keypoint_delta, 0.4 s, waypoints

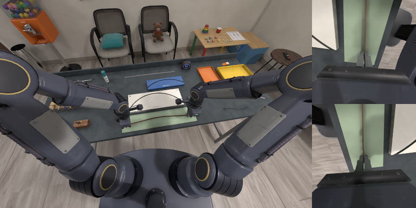R 199 632 337, 0 100 0, -12 0 99, 3. L -161 632 274, 0 100 0, 23 0 -97, 3. Camera 648, 0 84 55, 100 0 0

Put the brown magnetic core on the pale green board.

R500501500503499475498499524 L500500500506501474494501526
